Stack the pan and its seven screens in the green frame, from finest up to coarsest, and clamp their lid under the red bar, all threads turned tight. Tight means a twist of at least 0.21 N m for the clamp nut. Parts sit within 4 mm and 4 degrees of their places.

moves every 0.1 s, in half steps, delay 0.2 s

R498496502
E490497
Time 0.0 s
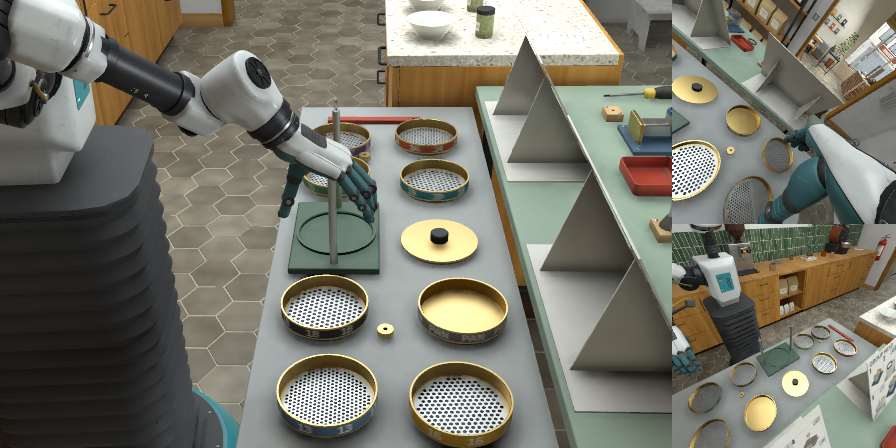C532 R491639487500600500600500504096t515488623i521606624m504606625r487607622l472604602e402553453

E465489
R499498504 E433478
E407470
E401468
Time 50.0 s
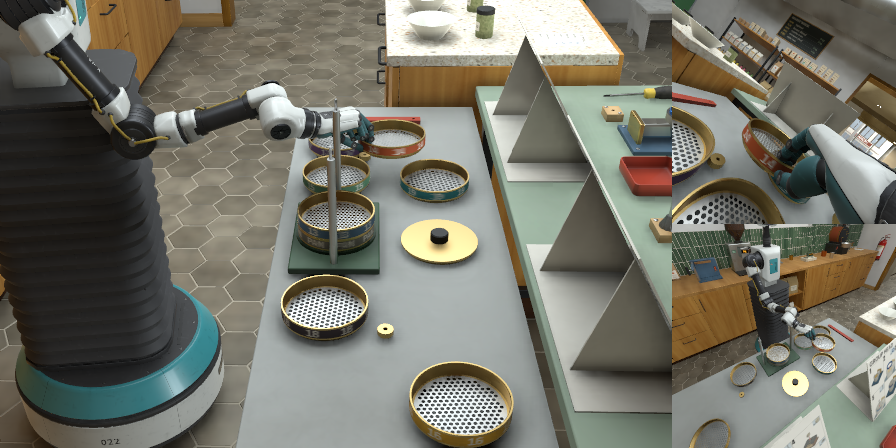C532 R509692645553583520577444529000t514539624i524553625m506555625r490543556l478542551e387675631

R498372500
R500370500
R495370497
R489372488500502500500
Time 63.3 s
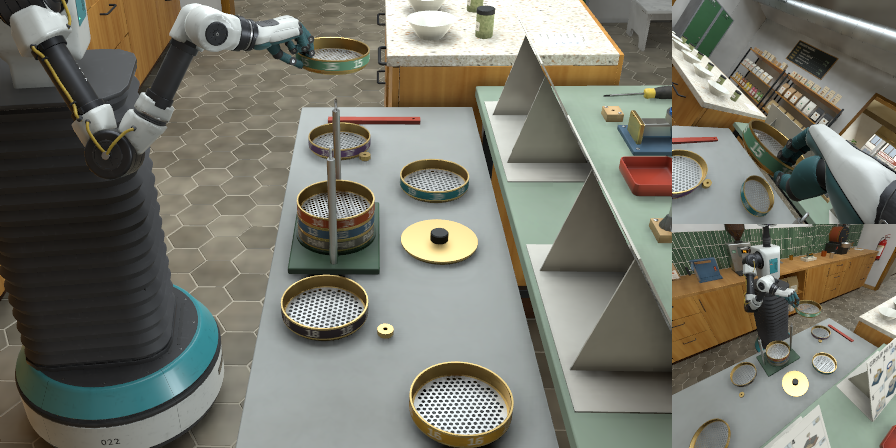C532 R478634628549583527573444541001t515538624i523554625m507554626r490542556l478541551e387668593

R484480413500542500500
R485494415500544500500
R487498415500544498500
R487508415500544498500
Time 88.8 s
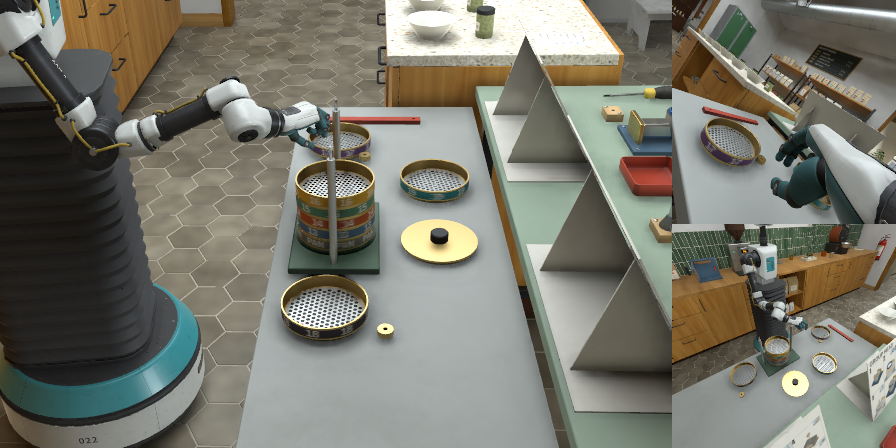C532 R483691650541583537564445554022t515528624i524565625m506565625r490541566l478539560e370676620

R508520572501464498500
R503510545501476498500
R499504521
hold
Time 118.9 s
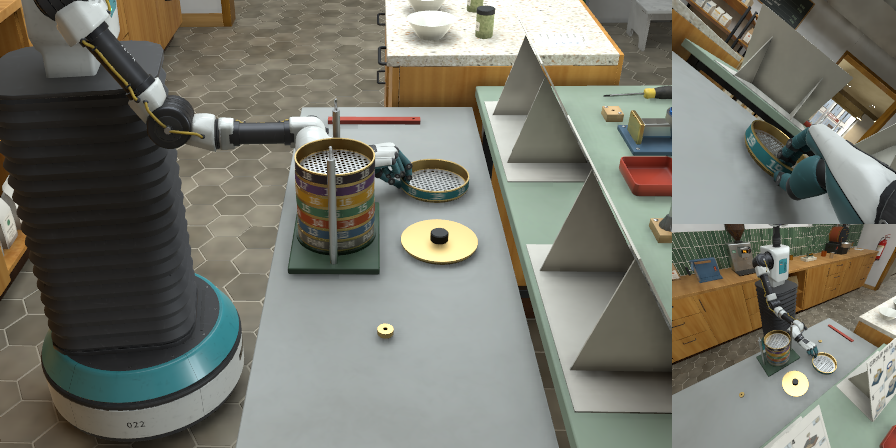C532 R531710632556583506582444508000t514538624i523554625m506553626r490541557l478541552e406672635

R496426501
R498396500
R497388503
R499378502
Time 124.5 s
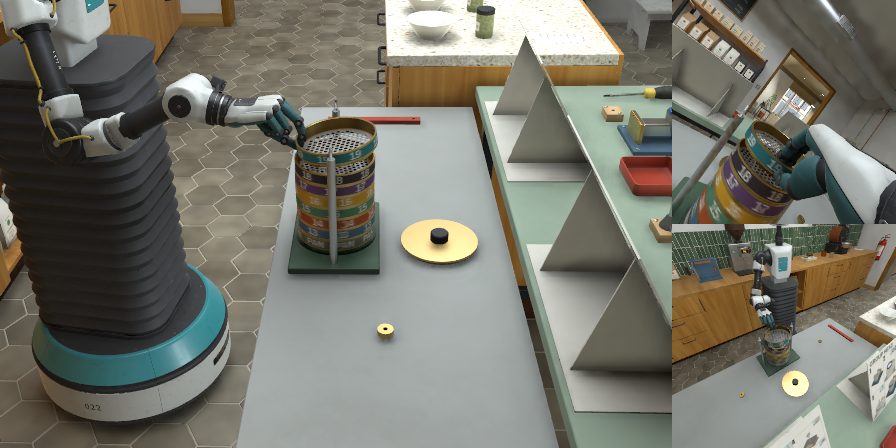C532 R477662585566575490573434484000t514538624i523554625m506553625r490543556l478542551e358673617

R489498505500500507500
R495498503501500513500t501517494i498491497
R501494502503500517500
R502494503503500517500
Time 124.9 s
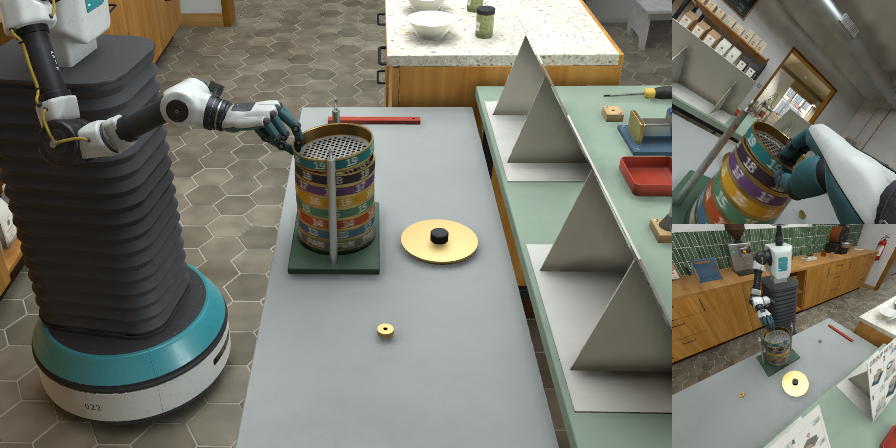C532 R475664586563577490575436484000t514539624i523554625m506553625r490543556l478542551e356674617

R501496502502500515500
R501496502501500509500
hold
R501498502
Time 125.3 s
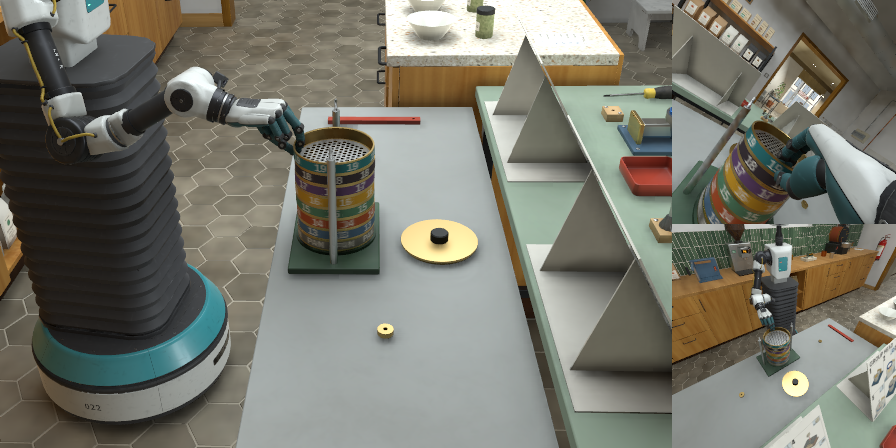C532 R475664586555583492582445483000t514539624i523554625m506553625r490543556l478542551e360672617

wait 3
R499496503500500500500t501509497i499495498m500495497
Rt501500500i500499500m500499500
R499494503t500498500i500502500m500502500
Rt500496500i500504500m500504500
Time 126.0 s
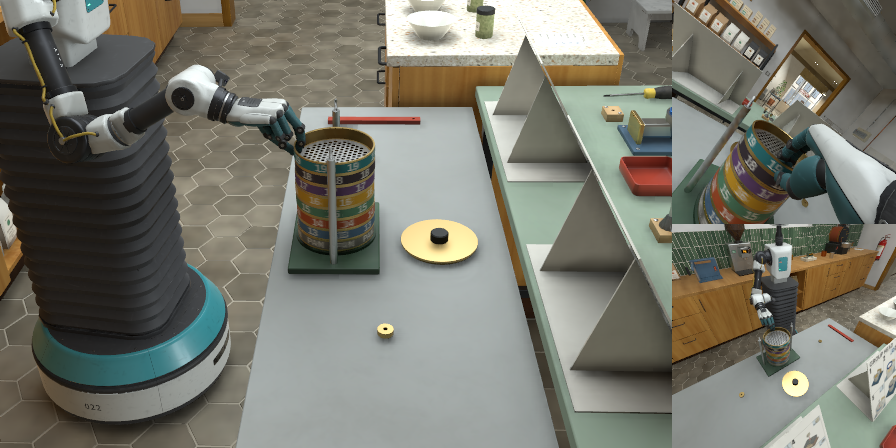C532 R475664586554584492582446483001t514538624i523554625m506554625r490543556l478542551e362671617

Rt500491500i501511500m500511500r500499502l500499501
R499496503t501490500i500510500m500510500r500499504l501498504
Rt501494500i500506500l500499503
Rt501499500m500502500r500499506l501498505
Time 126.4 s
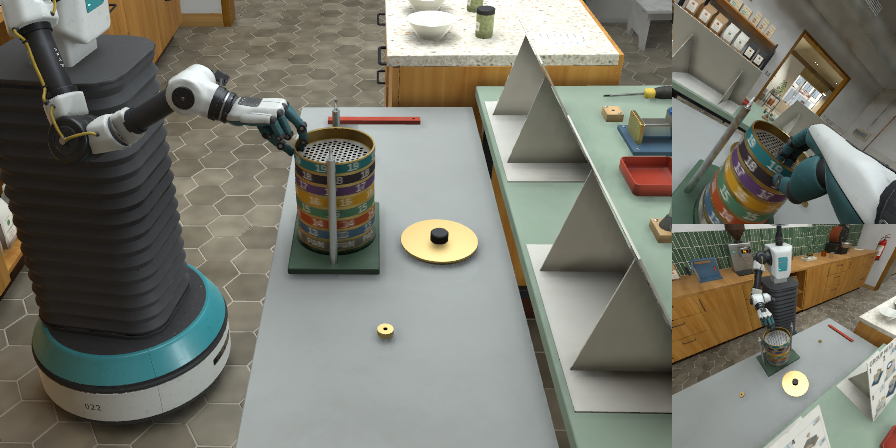C532 R475664586554584492582446483015t514531624i524562625m506561625r490542557l478542552e362671617

Rl500500503
R499478503r500499505l500500503
R498446501500502500500r500500502l500500502
R498428501r500500502
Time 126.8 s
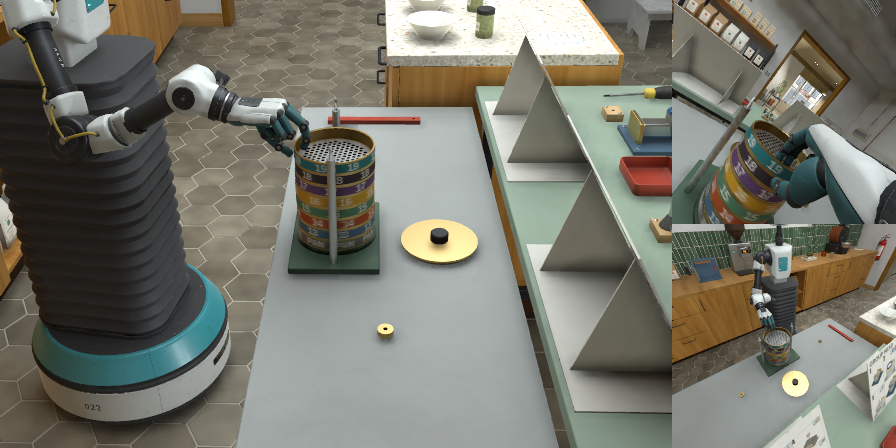C532 R475664586554584492582446483022t515528624i523565625m506565625r490541563l478540557e362671617

R497442502
R498466504l501500501
hold
hold
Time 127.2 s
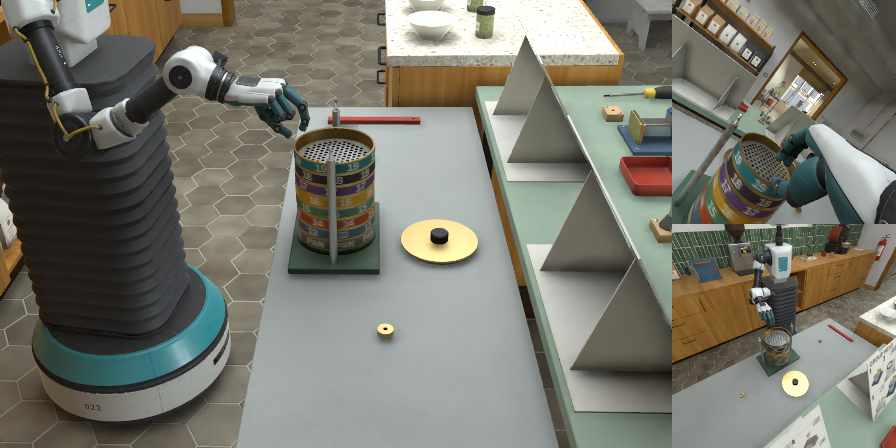C532 R475654586554584491582445482022t515528624i523565625m506565625r490541566l478540558e365669614

Rl500499501
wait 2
Rt500496501i500506501m500496498
Rt500484503i498519503m499484486
Rt500470501i495531501m499477466
Rt500466498i495531497m500483460
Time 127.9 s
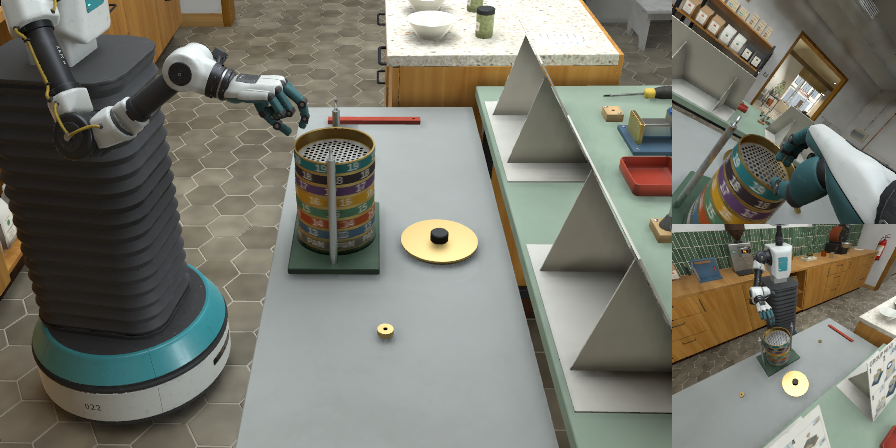C532 R475652586554584492582446482023t515528624i523566626m506565625r490541566l478539560e366668614

Rt500475496i494521495m501496470
Rm501500485
hold
Rm500500495
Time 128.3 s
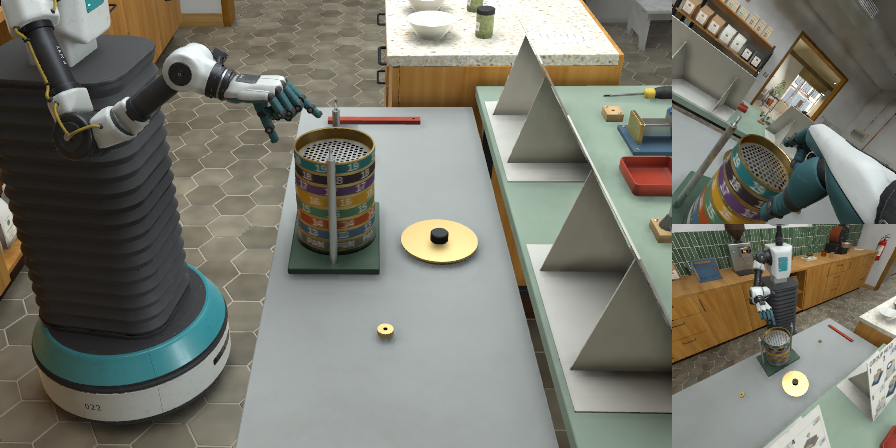C532 R475652586554584492582446482064t515493624i518600626m506542582r490541566l478539560e366668614

hold
Rm500501498
hold
hold
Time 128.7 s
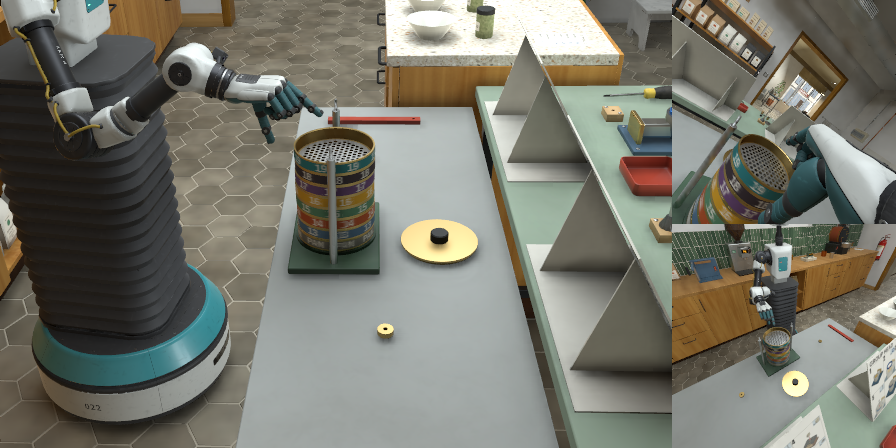C532 R475652586554584492582446482070t515488623i515603625m506543575r490541566l478539560e366668614

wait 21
R496474493505514497500t500517501i499488501
R492454484512530493500
R491438477515538491500t500514500i500487500
R491440477515540491500t500513500i500489500
R491440477515540491500t500508500i500488500
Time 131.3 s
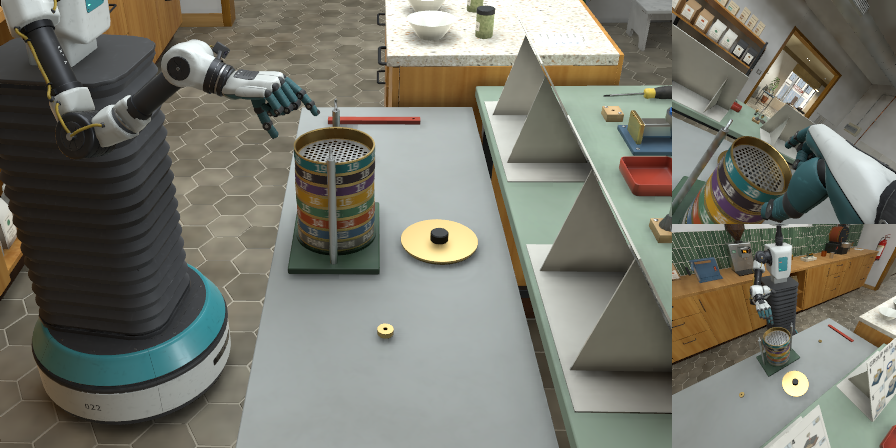C532 R475650584554583491580445476058t515497624i515597626m506544574r490541566l478539560e367668615

R490444480516538492500t500507500i500489500
R492452484515532493500t500504500i500495500
R494462487510524494500t500503500i500497500
R496478493505514497500t500500501i500498500
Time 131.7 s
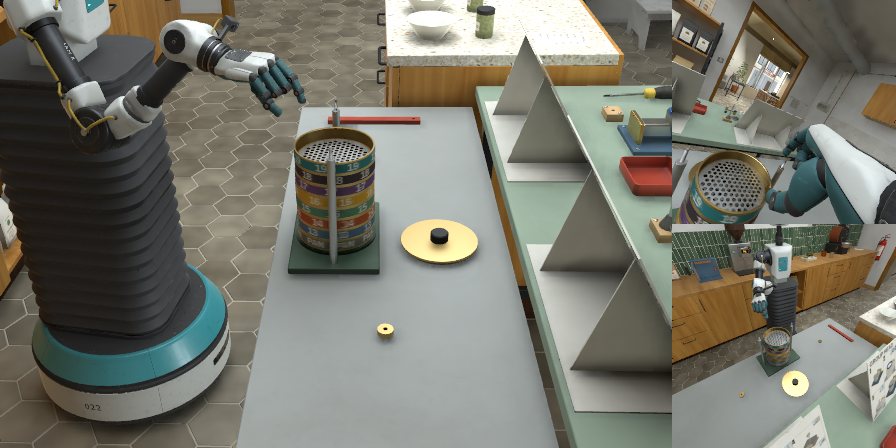C532 R473638579556581485565445448035t515512624i515580625m506544574r490541566l478539560e374666618

Rt501506500i501491499m500500498r500500499l501501498
Rt500503500i500496500m500500499l501500499
Rt500501500i500502500m500500501r500499500
Rm500500501r500500501l500500501
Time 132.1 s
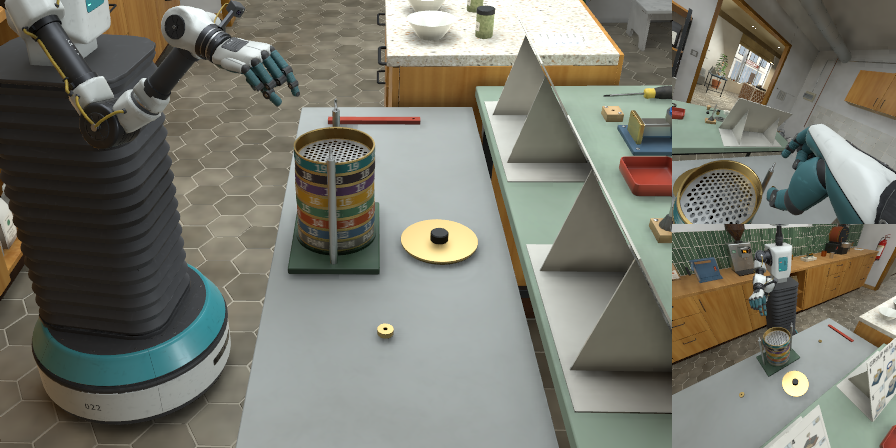C532 R473633577557581482557446438029t515515625i515575625m506544574r490541566l478539560e378665620

B502499502
B508497508
B518494518
B528491527
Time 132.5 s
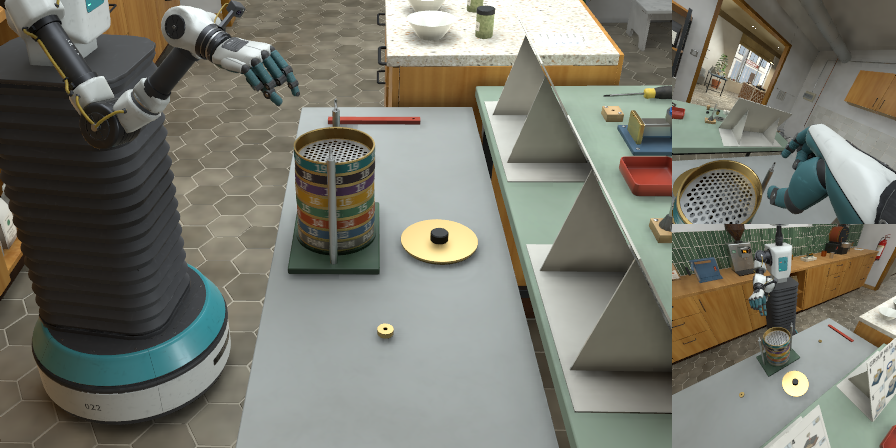C532 R473633577557581482557446438029t515517625i515577625m506544574r490540566l479539560e379665620

B535489534
R509502500 B541488540
B544487544
B546486546
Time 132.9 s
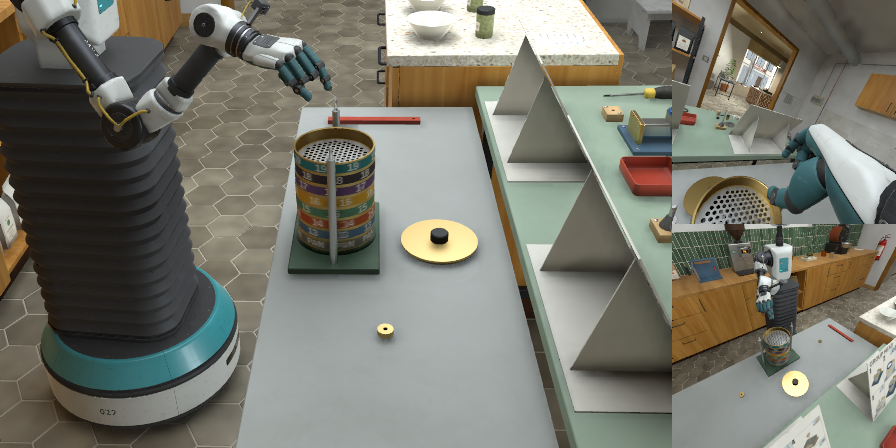C532 R490633581558580486561446442029t515516625i515577625m506544574r490540566l479539560e394664617

B545486545
B542487542
B537489536
B530491529
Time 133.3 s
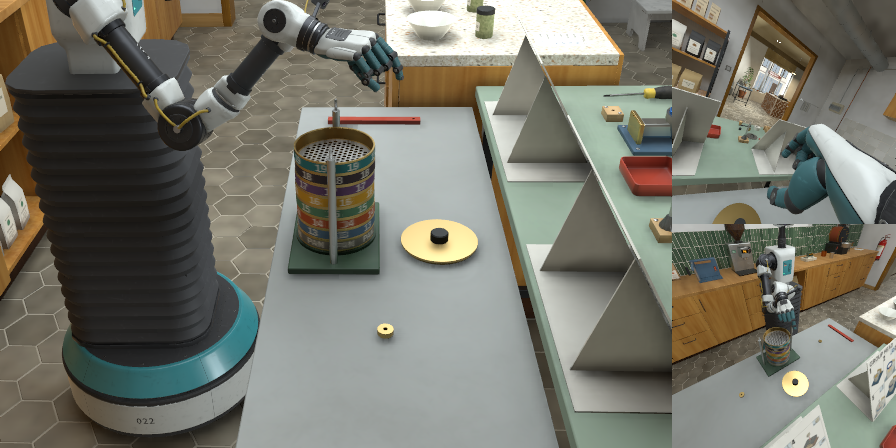C532 R519633591559581493568446450029t515516625i515577625m506544574r490540566l479539560e422664616

B521493522
B511496512
hold
hold
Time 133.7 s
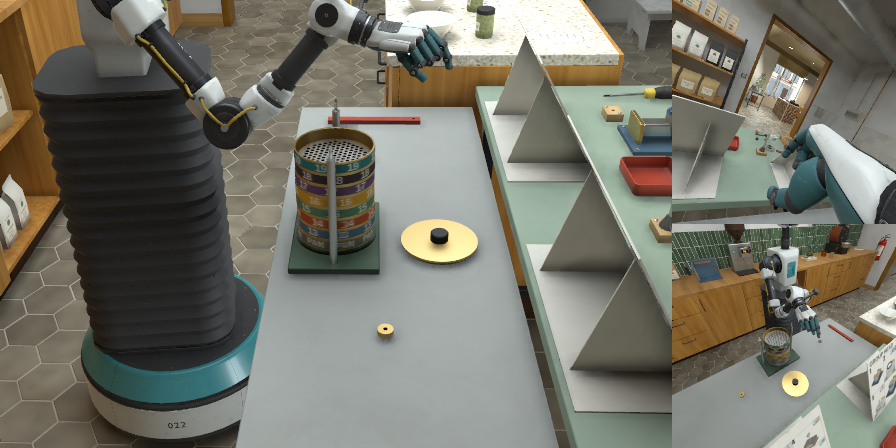C532 R544634604559581499573446457029t515516625i515577625m506544574r490540566l479539560e440665618

hold
hold
hold
hold
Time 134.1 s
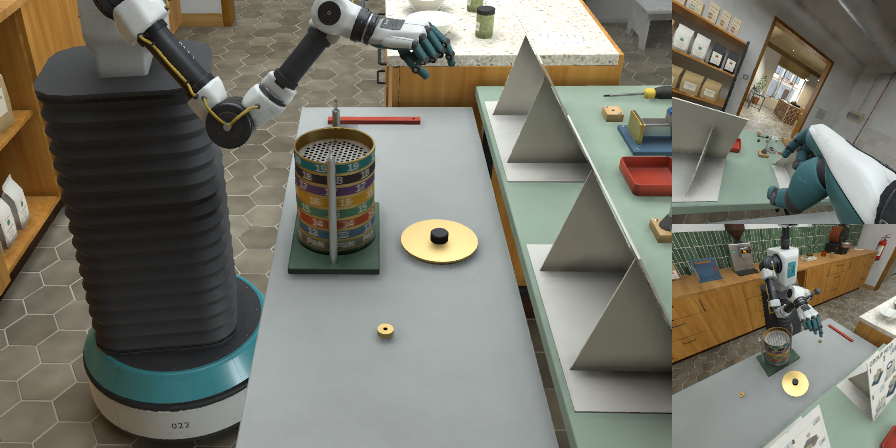C532 R544633604559580500573446458029t515516625i515577625m506544574r490540566l479539560e442665618

hold
hold
hold
hold
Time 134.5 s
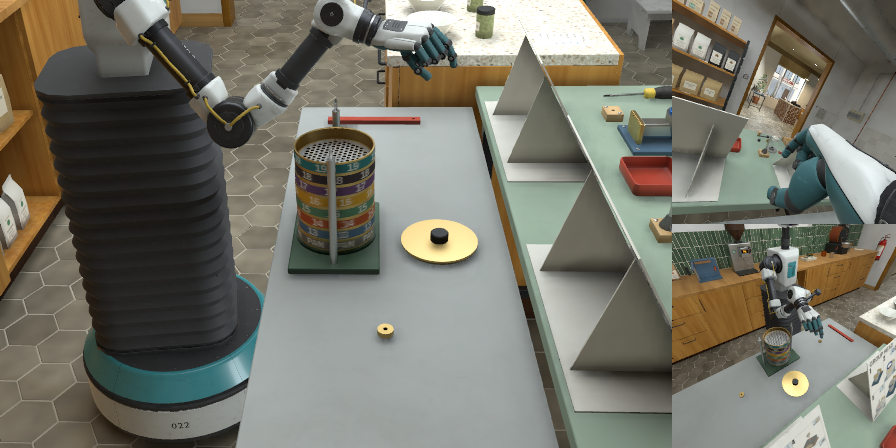C532 R545633604559581500573446458029t515516625i515577625m506544574r490540566l479539560e442664618

hold
R498520492508514498500
R497542482514530497500
R498558478518538497500
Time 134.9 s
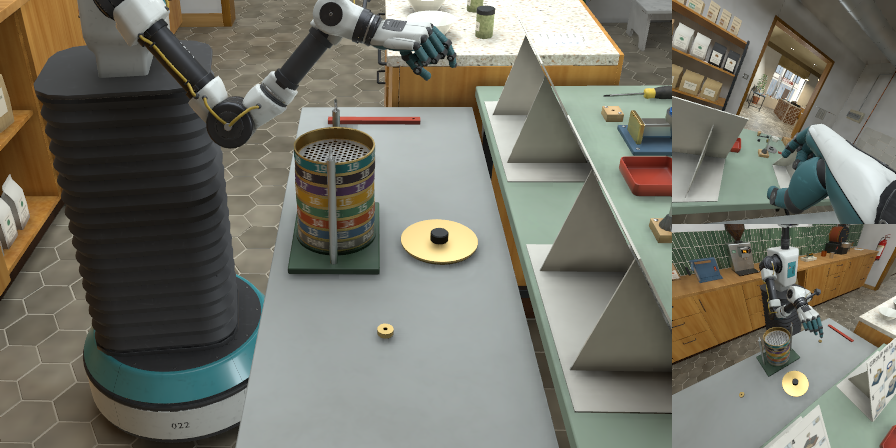C532 R545633604559580500573446457029t515516625i515577625m506544574r490540566l479539560e442664618

R498556478517538496500
R498558478517540496500
R498558476517540496500
R498556476520540497500
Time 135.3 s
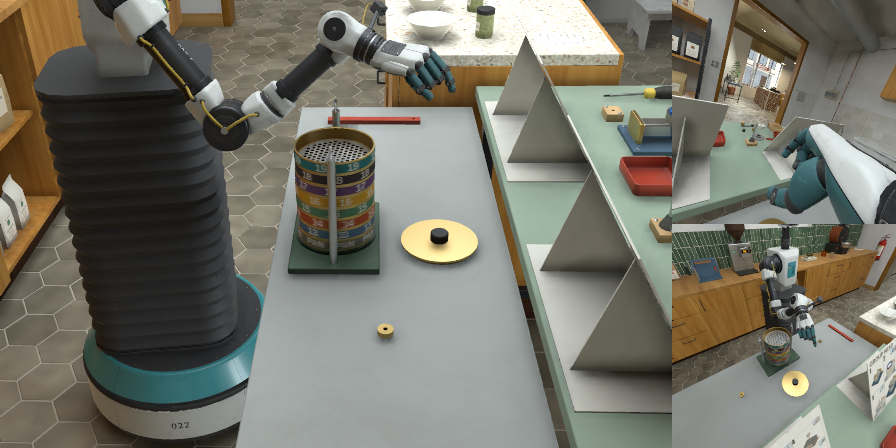C532 R545645599561579495558451435029t515516625i515577625m506544574r490540566l479539560e439668622

R498558476520538497500
R498558478517538496500
R498558476517540496500
R498556476517540496500
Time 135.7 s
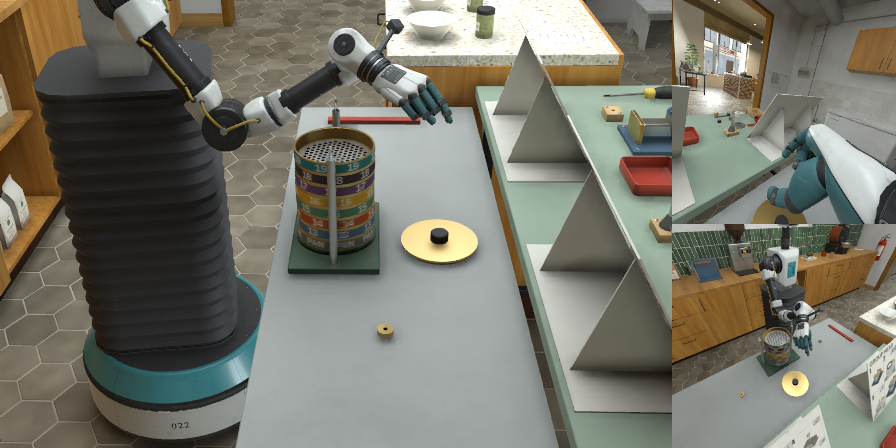C532 R545656594560579489537460416029t515516625i515577625m506544574r490540566l479539560e437670625

R500556475520540497500
R500556477520538497500
R500556477520538497500
R498556476517540496500
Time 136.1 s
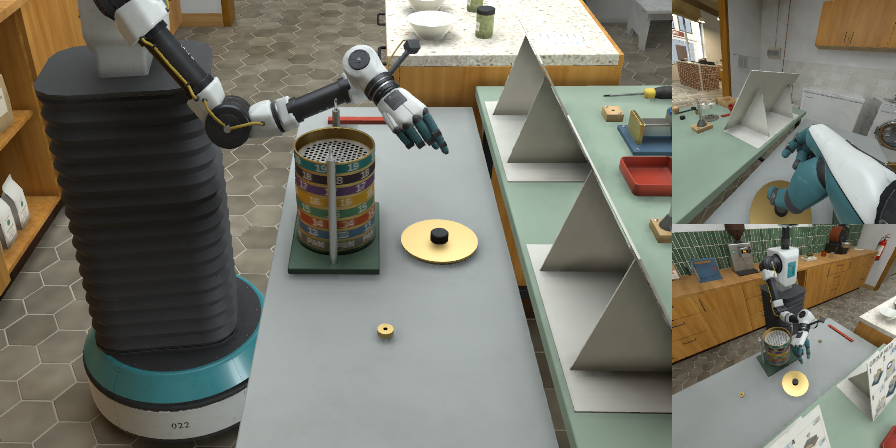C532 R545668589559579483512471405029t515516625i515577625m506544574r490540566l479539560e439669627

R498554476517540496500
R498556476518540497500
R500556475520538497500
R500556475520538497500
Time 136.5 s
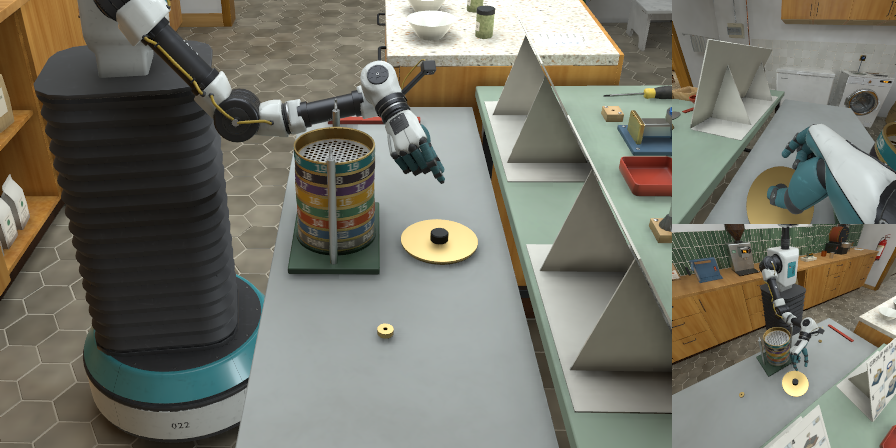C532 R545680583556580478486483402029t515516625i515577625m506544574r490540566l479539560e443666629

R498552476517538496500
R497544480516532496500
R498532486512524497500
R498516492
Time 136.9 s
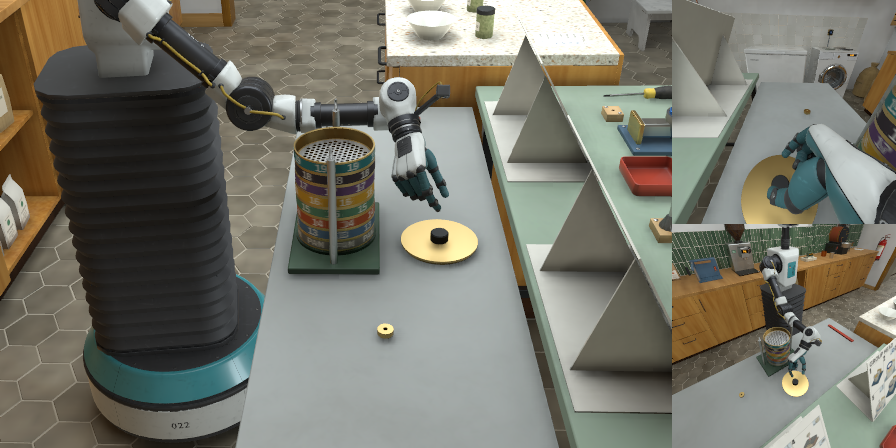C532 R545692578551582474461496408029t515516625i515577625m506544574r490540566l479539560e450659629

R498502499502506501500
hold
R499494502500500500500
hold
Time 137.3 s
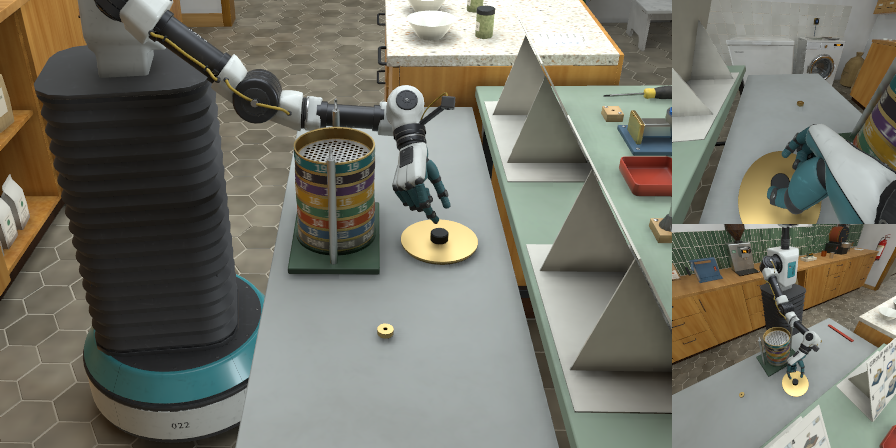C532 R545695576550583474453500411029t515516625i515577625m506544574r490540566l479539560e454655629

hold
R494530501
R492562502
R492574502500498498500
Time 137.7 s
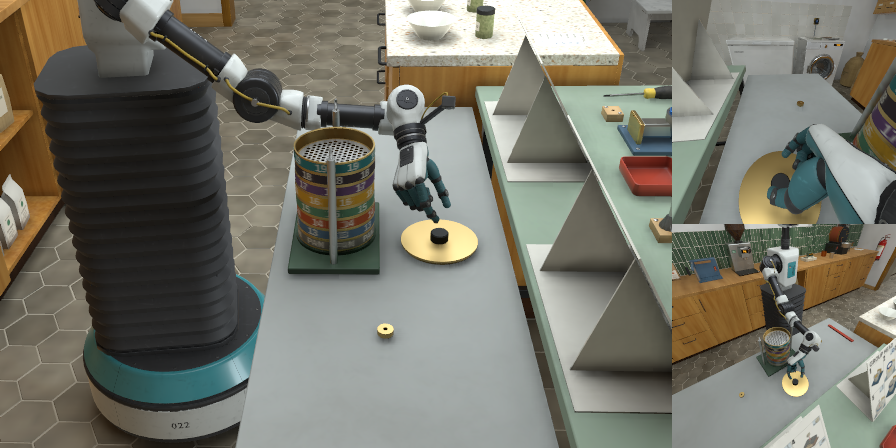C532 R545696577550583474454500411029t515516625i515577625m506544574r490540566l479539560e454655629

R496554501500498498500
R496528501
R499508502
hold
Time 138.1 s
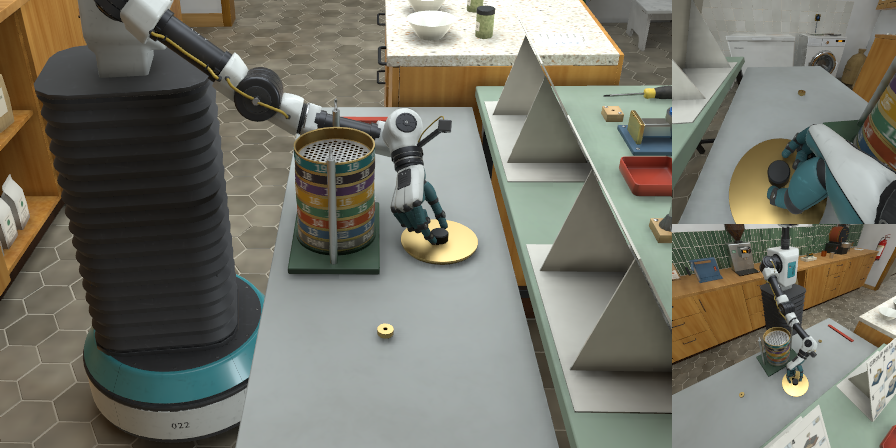C532 R544709576550582474454500411029t515516625i515577625m506544574r490540566l479539560e455654629

Rt500506500i500495500
hold
Rt500506500i500495500
Rt500505500i500495500
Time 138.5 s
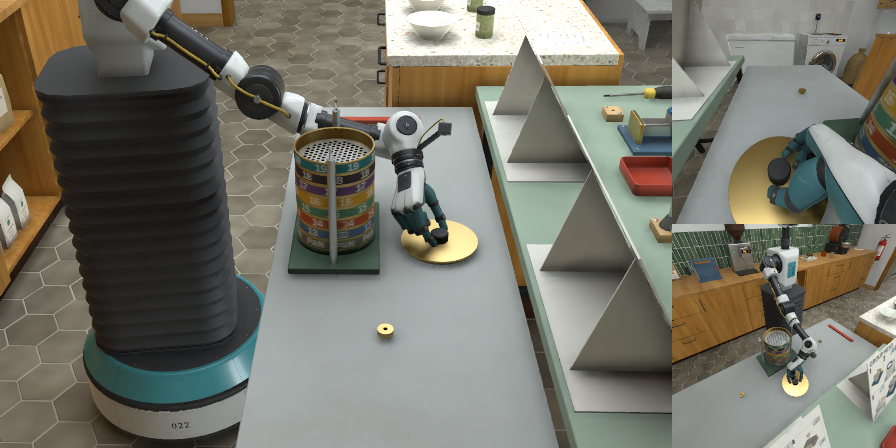C532 R545709577550582474454500411025t515519625i515575625m506544574r490540566l479539560e456653629

Rt500505500i500495500
Rt499500500i500495500
Rt500505499r500500499
Rt500513497i501489497m500500497r500500497l500500498
Rt501521494i502482495l501500497
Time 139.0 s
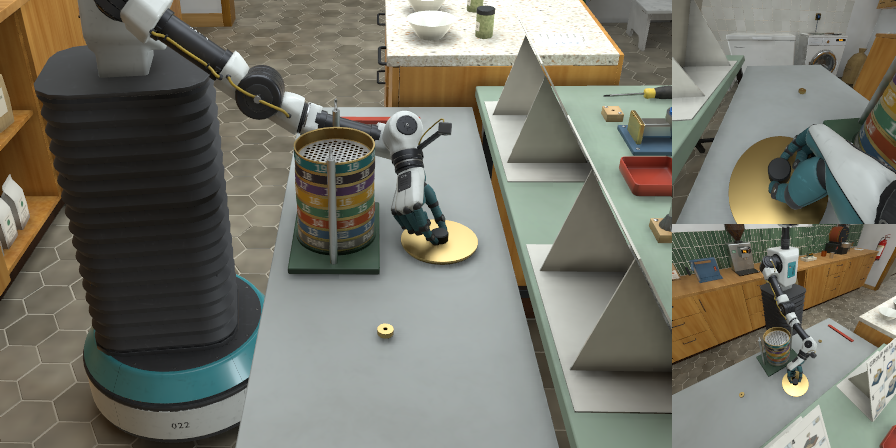C532 R545709577550582474454500411019t515522625i515570626m506543574r490541566l479539560e456653630

Rt501521494i502482494m500500497r500500497
Rt502522494i503480494m500500497r500500497l501501497
Rm500500497r500500497
Rm500500497r500500497l500500498
Rt501521494m500500497r500500497l500500498
hold
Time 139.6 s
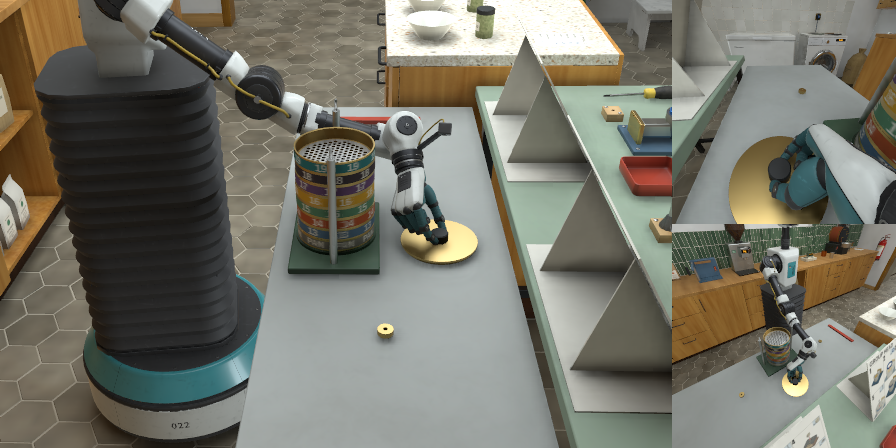C532 R545710577550582474454500411017t516524624i515569625m506544568r490540561l479540555e456653629

Rm500500497r500501497l500501498
R498476500
R497442503
R496406507500496500500t502521494m500501498r500501499l500501499
R494386518500488500500t502519495i502482495r500501499
R492380527500480500500t503521494i503480494l500501499
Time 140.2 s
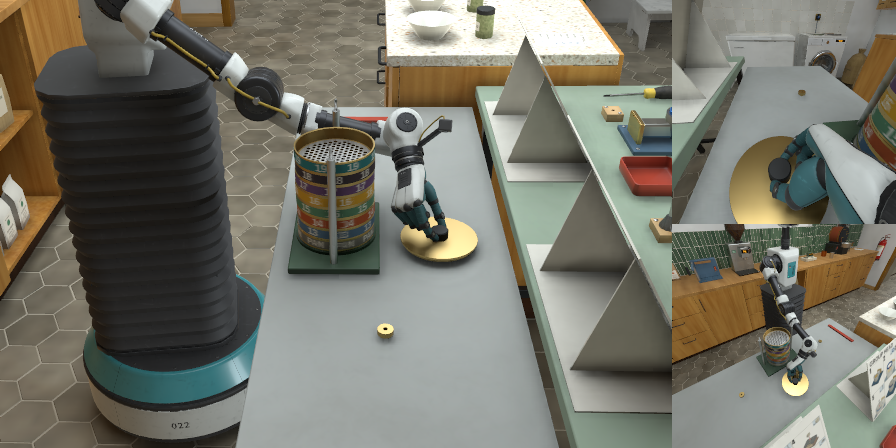C532 R545706577550582474454500411017t515525624i515569625m506544564r490541557l478541552e454655629

R492378535500474500500r500501499
R491376537500472500500
R493376539498472499500
R493376539500472498500
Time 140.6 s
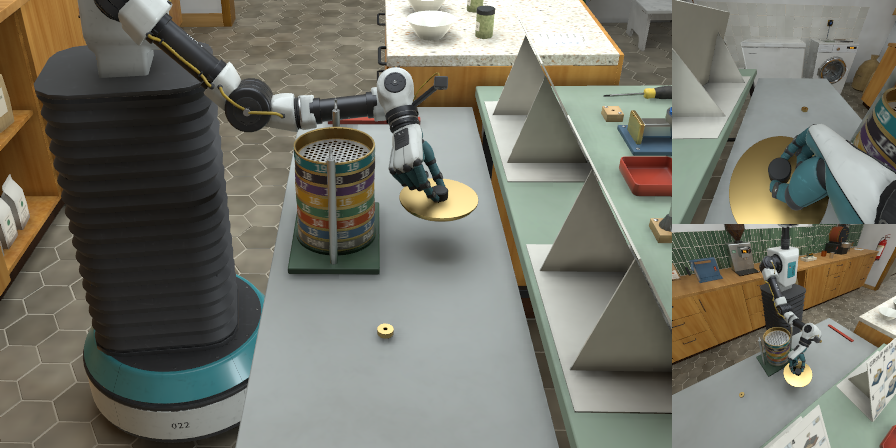C532 R544684581553583481465500406017t515525624i515569625m506545563r490542556l478542551e449660628

R493376539500470500500
R491374537500470500500
R491376537500472500500
R491380537500472500500
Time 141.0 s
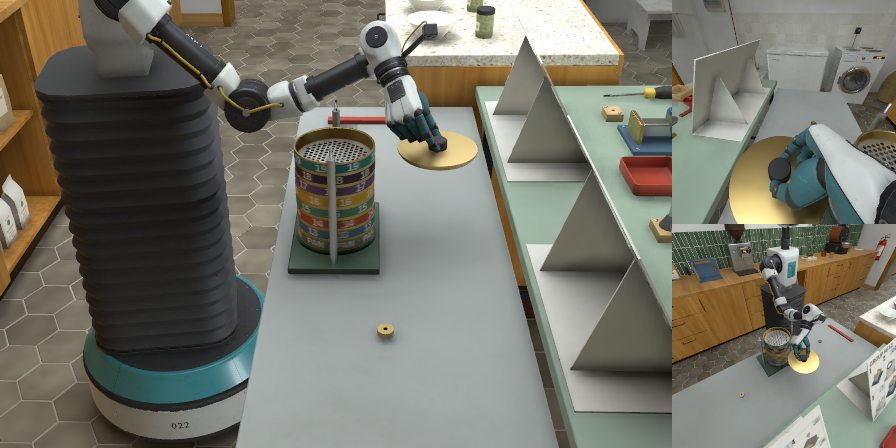C532 R543661589556582491484500401017t515525624i515569625m506545563r490543556l478542551e450660629

R493384537500474500500
R495410528500480500500
R496448516500488500500
hold
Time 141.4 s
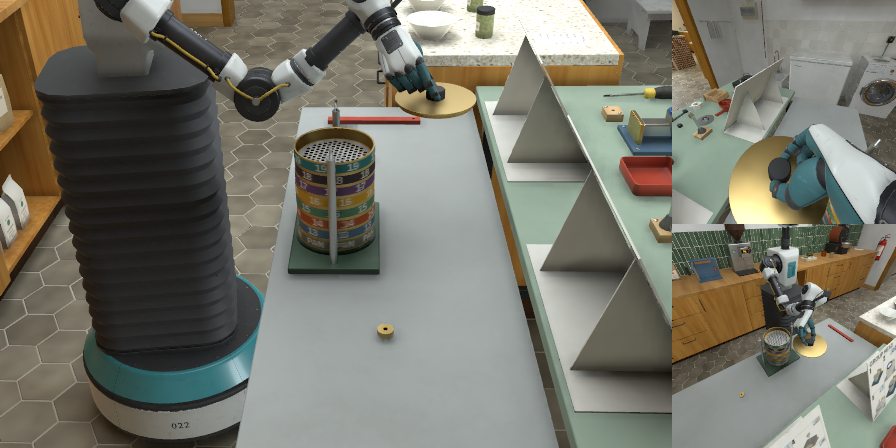C532 R542638596557582502503500400017t515525624i515569625m506545563r490543556l478542551e455654630

hold
hold
B499500499
B490501490
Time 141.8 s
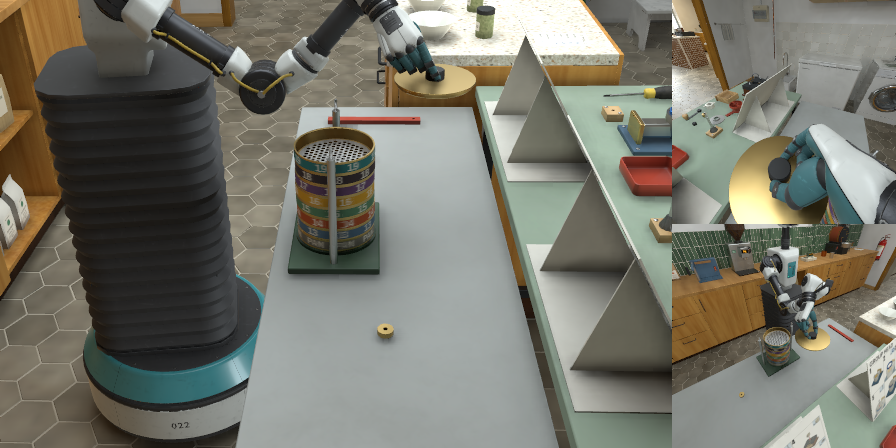C532 R541632598556583505508500400017t515525624i515569625m506545563r490543556l478542551e458651631

B476502475
B462504461
B456505455
B460504459
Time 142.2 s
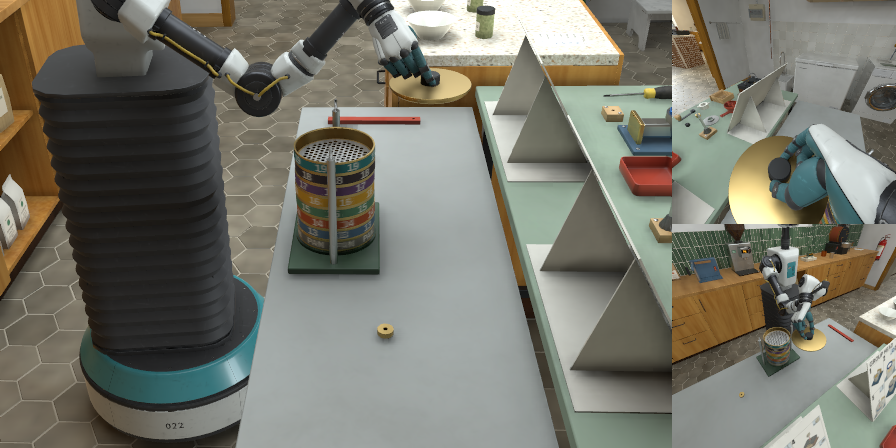C532 R536634593556583503505500400017t515525624i515569625m506545563r490543556l478542551e451651628

B473502472
hold
hold
hold
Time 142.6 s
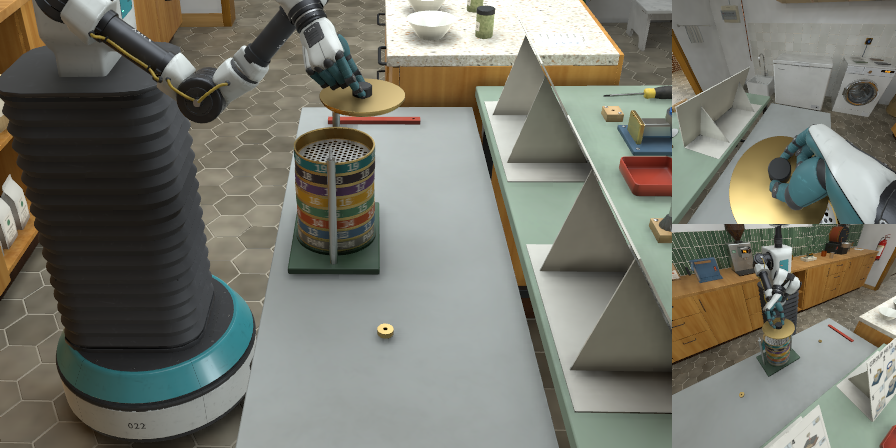C532 R505631576557582496493500400017t515525624i515569625m506545563r490543556l478542551e429651621

hold
hold
hold
hold
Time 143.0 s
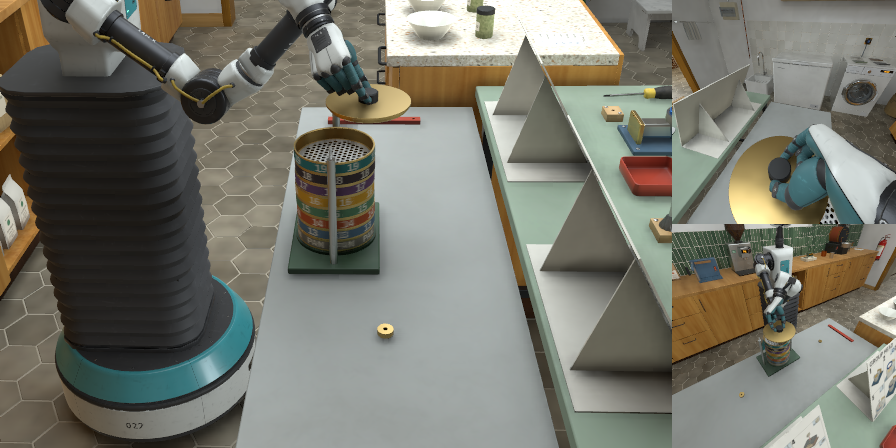C532 R509633576556583496493500400017t515525624i515569625m506545563r490543556l478542551e429651621

hold
hold
hold
hold
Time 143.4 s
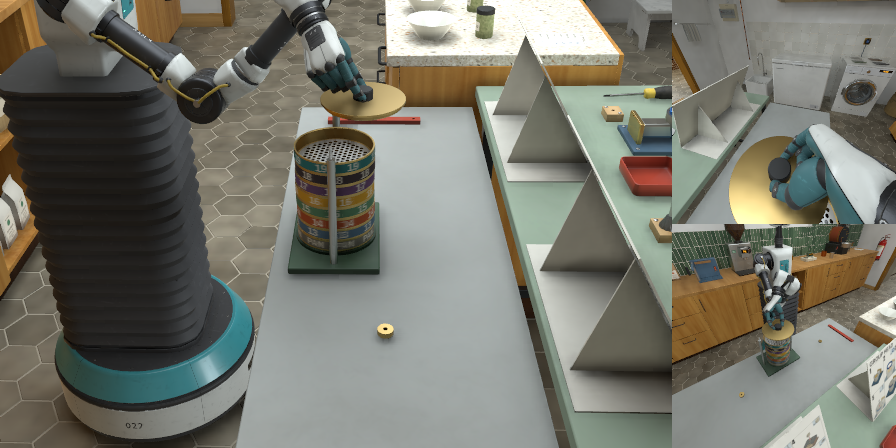C532 R507632576557582496493500400017t515525624i515569625m506545563r490543556l478542551e429651621

R467530514
R439566525
R423588534500502500500
R431576531
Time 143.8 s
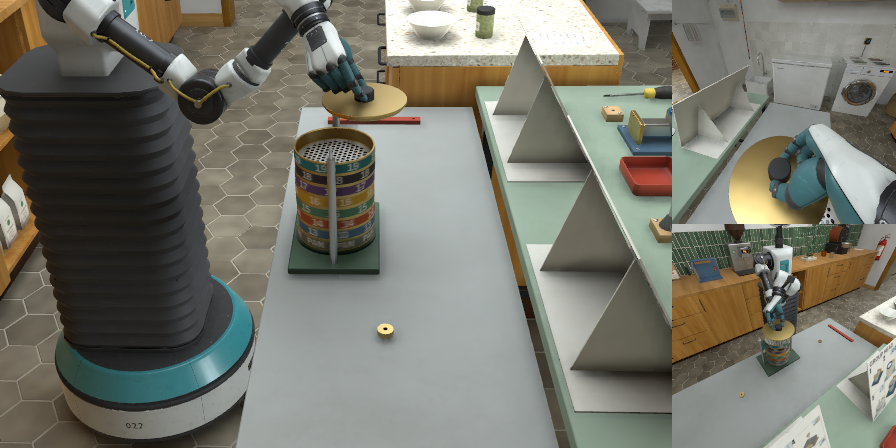C532 R506634577557582496493500400017t515525624i515569625m506545563r490543556l478542551e428653621

R455546521
Rt503521494
R497498503
hold
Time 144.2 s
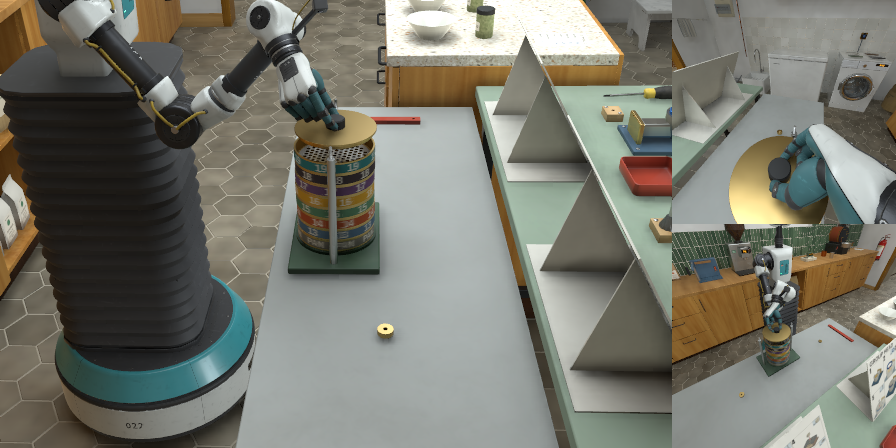C532 R493649582557582496492500400017t515525624i515569625m506545563r490543556l478542551e414667624

hold
hold
R496498502488500503500
R496504502480500504500
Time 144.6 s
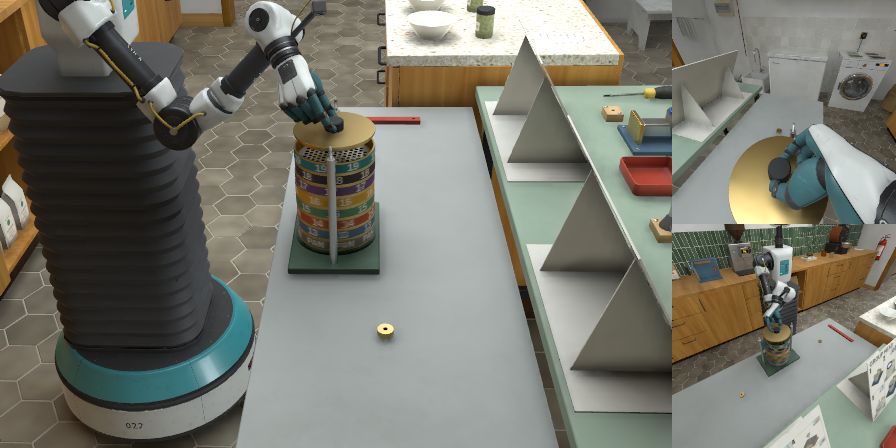C532 R493650582556582496492500400017t516525624i515569625m506545563r490543556l478542551e413667624

R497516503484500502500
R497522503
R499516507
R498508512502500499500
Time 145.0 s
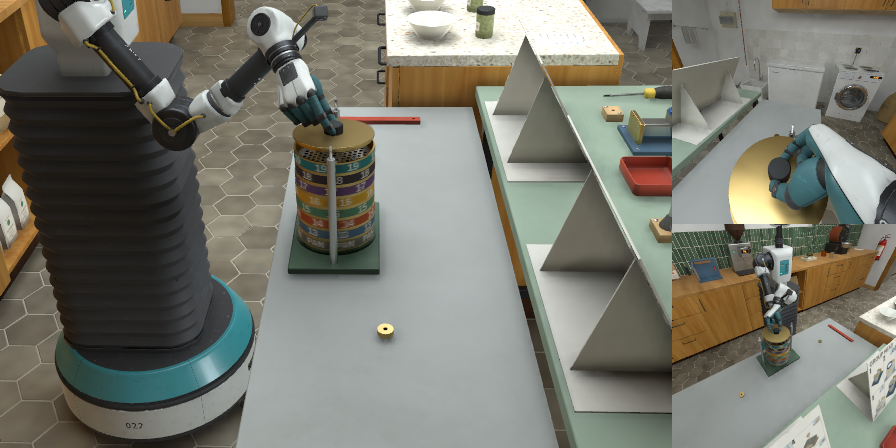C532 R493652582555583489492491401017t516525624i515569625m506545563r490543556l478542551e412669627

R499502509506500500500
R498504505511500500500
R497504499513500499500
R497506497514500498500
